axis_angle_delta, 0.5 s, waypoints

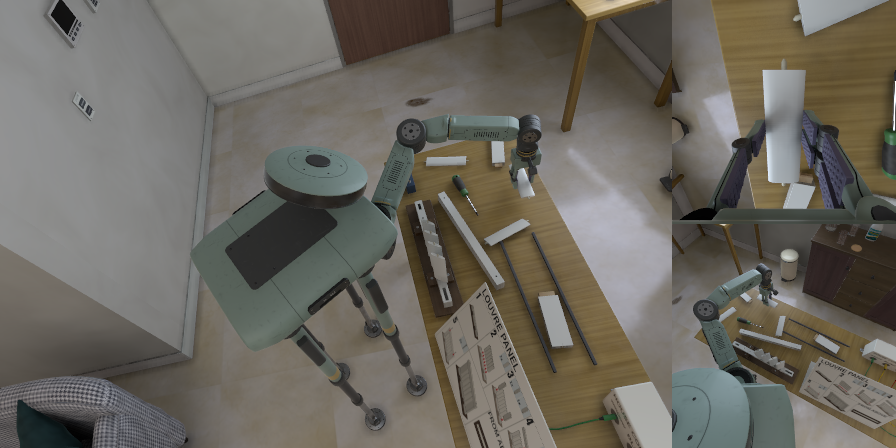R 801 -94 873, 0 0 -100, -83 56 0, 45. Base. Camera -80 -700 2170, 18 59 -79, 77 -58 -26

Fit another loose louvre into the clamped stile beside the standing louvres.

position: 0.0 0.0 0.0; rotation: -0.96 -0.15 -0.22 0.1; gripper: 3.0
base: 1.8 4.7 0.1
